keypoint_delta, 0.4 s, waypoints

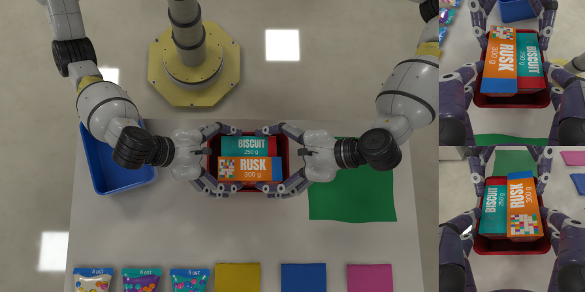R 28 1017 137, 74 68 -1, -1 0 -100, 141, tips 29 -89 238, 29 77 238, -29 104 235, -29 -105 234. L 151 1017 136, -73 68 1, 1 0 100, 141, tips 29 90 238, 29 -77 238, -29 -104 234, -29 105 235. Camera 1129, 0 98 18, 100 0 0

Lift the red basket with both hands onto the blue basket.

R500500500500500533499500467t500491497i500523496m500488500r500515500 L500500500501500533500500467t500508497i500477496m500512500r500485500
